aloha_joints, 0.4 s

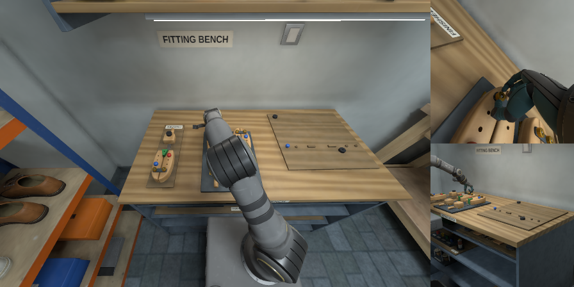R joints -51 37 -39 90 14 25 17, 582 177 59, 0 0 -100, 100 -5 0, 12, tips 13 22 90, 14 57 91, 5 37 59. Torso joints 474. Base. Head 0 49. Camera 17 159 623, 65 0 -76, 0 -100 0
[-0.886, 0.652, -0.673, 1.569, 0.244, 0.444, 0.298, 0.15, 0.013, 0.022, 0.090, 0.014, 0.057, 0.091, 0.005, 0.037, 0.059, 0.474, 0.000, 0.000, 0.000, 0.001, 0.862]

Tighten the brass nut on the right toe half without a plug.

[-0.888, 0.646, -0.677, 1.567, 0.241, 0.453, 0.298, 0.17, 0.014, 0.020, 0.091, 0.014, 0.059, 0.091, 0.005, 0.037, 0.062, 0.474, 0.000, 0.000, 0.000, 0.001, 0.862]
